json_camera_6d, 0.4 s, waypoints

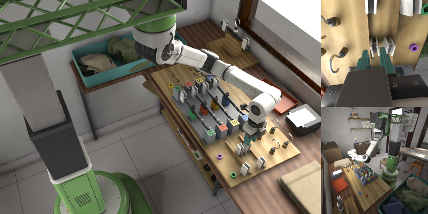R 390 145 1356, 2 67 75, -82 44 -37, 25. Base. Camera 1223, -2 -66 -75
{"arm": {"position": [0.390, 0.145, 1.356], "rotation": [0.575, 0.604, -0.552, -0.818, 0.438, -0.373], "gripper": 0.025}, "base": [0.000, 0.000, 0.000]}

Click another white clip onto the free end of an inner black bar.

{"arm": {"position": [0.391, 0.167, 1.382], "rotation": [0.573, 0.602, -0.556, -0.819, 0.436, -0.372], "gripper": 0.025}, "base": [0.000, 0.000, 0.000]}
